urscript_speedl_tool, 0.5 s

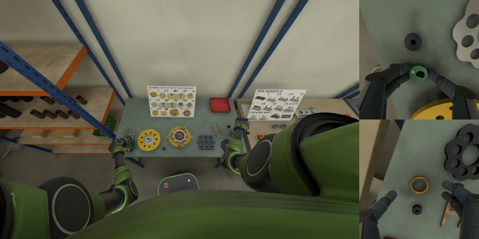R 485 956 426, -2 100 -1, -85 -2 -53, 87, tips 0 -53 145, 12 52 147, -12 52 147. L -400 991 304, 0 100 -2, 22 2 97, 33, tips 0 26 145, 12 -25 147, -12 -25 147. Base. Head -11 60. Camera 1828, 0 87 50, 100 0 0

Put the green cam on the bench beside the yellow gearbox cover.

speedl(in_tool([-0.017, 0.033, -0.036, 0.00, 0.00, 0.02]), a=5) # right
rq_move(78) # right
set_thumb([0.000, 0.000, 0.000]) # right
set_index([0.000, 0.000, 0.000]) # right
set_middle([0.000, 0.000, 0.000]) # right
speedl(in_tool([0.000, -0.001, -0.045, 0.00, 0.00, 0.00]), a=5) # left
rq_move(164) # left
set_thumb([0.000, 0.016, 0.001]) # left
set_index([0.000, -0.019, 0.000]) # left
set_middle([0.000, -0.020, 0.000]) # left
set_base([0.000, 0.000, 0.000])
set_head([0.00, 0.00])
